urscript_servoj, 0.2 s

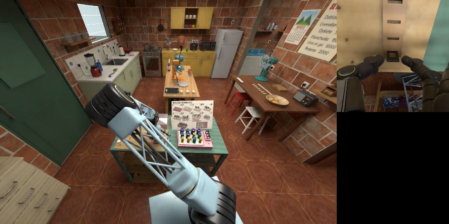R joints -48 50 -45 113 53 41 78, 641 129 933, -1 -3 -100, -32 -95 3, 36, tips 0 -31 175, 30 123 159, 0 29 178, -30 121 160. Torso joints 606. Base. Head -15 41. Camera 21 181 1766, 73 -20 -65, -27 -96 0
servoj([-0.8336, 0.8782, -0.7820, 1.9759, 0.9220, 0.7119, 1.3668])
rq_move(194)
set_thumb([0.000, -0.031, 0.175])
set_index([0.030, 0.123, 0.159])
set_middle([0.000, 0.029, 0.178])
set_ring([-0.030, 0.121, 0.160])
set_torso([0.606])
set_base([0.000, 0.000, 0.0000])
set_head([-0.2685, 0.7084])

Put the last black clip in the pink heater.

servoj([-0.8339, 0.8773, -0.7820, 1.9767, 0.9223, 0.7112, 1.3664])
rq_move(204)
set_thumb([0.000, -0.027, 0.175])
set_index([0.030, 0.125, 0.156])
set_middle([0.000, 0.025, 0.178])
set_ring([-0.030, 0.124, 0.157])
set_base([0.000, 0.000, 0.0004])
